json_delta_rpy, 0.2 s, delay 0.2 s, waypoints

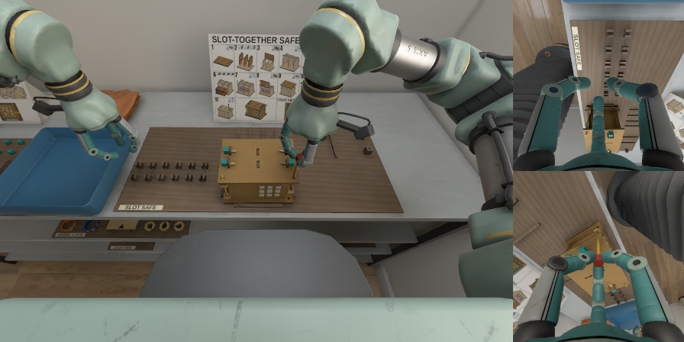R 384 -96 214, -1 3 -100, -50 86 3, 11, tips 0 -13 146, 12 7 146, -12 7 146. L 425 326 197, 0 -1 -100, 87 50 0, 29, tips 0 23 146, 19 -11 147, -20 -11 147. Base. Head 0 54. Camera 98 1 561, 58 0 -82, 0 -100 0

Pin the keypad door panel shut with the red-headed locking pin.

{"right": {"position": {"x": 0.3, "y": 0.0, "z": -4.1}, "rotation": {"roll": -0.4, "pitch": -0.1, "yaw": 0.4}, "grip": 0.00, "thumb": {"thumb_x": 0.0, "thumb_y": 6.7, "thumb_z": -2.8}, "index": {"index_x": -7.9, "index_y": -3.3, "index_z": -4.0}, "middle": {"middle_x": 10.0, "middle_y": -4.0, "middle_z": -5.0}}, "left": {"position": {"x": -0.1, "y": 0.0, "z": 0.4}, "thumb": {"thumb_x": 0.0, "thumb_y": 0.0, "thumb_z": -0.2}, "index": {"index_x": -0.1, "index_y": 0.1, "index_z": 0.0}, "middle": {"middle_x": 0.0, "middle_y": 0.1, "middle_z": 0.0}}, "base": {"forward": -0.3, "left": 0.5, "turn_left": 0.0}, "head": {"pan": -0.4, "tilt": -0.1}}
